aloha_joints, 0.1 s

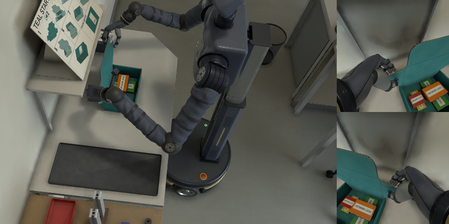R joints 20 27 -14 109 45 -71 35, 551 -146 205, 0 55 -84, 100 2 1, 22, tips 16 30 124, 21 66 125, 4 67 125, -13 66 122, -27 69 109. L joints 21 31 -17 109 48 -69 36, 552 152 204, -1 -55 -84, -100 3 -1, 22, tips 16 -29 123, 21 -66 125, 4 -67 125, -12 -66 122, -27 -68 109. Torso joints 774. Base. Camera 261 1092 1531, -3 -55 -83, -99 -10 10
[0.362, 0.542, -0.295, 1.897, 0.835, -1.197, 0.636, 0.23, 0.016, -0.029, 0.123, 0.021, -0.066, 0.125, 0.004, -0.067, 0.125, -0.012, -0.066, 0.122, -0.027, -0.068, 0.109, 0.343, 0.475, -0.251, 1.910, 0.781, -1.244, 0.613, 0.23, 0.016, 0.030, 0.124, 0.021, 0.066, 0.125, 0.004, 0.067, 0.125, -0.013, 0.066, 0.122, -0.027, 0.069, 0.109, 0.774, 0.000, 0.000, 0.000]

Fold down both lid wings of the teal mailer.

[0.362, 0.539, -0.298, 1.901, 0.827, -1.197, 0.642, 0.22, 0.015, -0.030, 0.124, 0.021, -0.065, 0.125, 0.004, -0.065, 0.125, -0.012, -0.066, 0.122, -0.027, -0.068, 0.109, 0.342, 0.473, -0.253, 1.913, 0.776, -1.244, 0.617, 0.21, 0.015, 0.030, 0.123, 0.021, 0.065, 0.125, 0.005, 0.065, 0.125, -0.013, 0.066, 0.122, -0.027, 0.068, 0.109, 0.774, 0.000, 0.000, 0.000]
